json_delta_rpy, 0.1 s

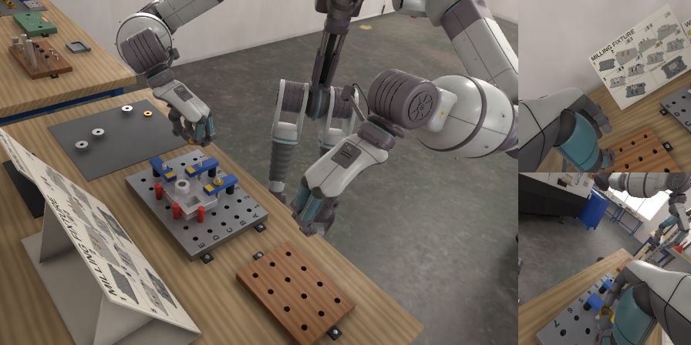R 346 -363 116, 2 5 -100, 49 87 5, 9, tips 24 36 133, 26 75 136, 9 56 79. L 666 -85 226, 0 0 -100, -71 71 0, 28, tips 22 -34 153, 34 -82 155, 9 -82 154. Camera 1188 -231 755, -76 4 -64, -4 99 12

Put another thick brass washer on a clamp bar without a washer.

{"right": {"position": {"x": 10.4, "y": 7.1, "z": -4.3}, "grip": 0.00}}
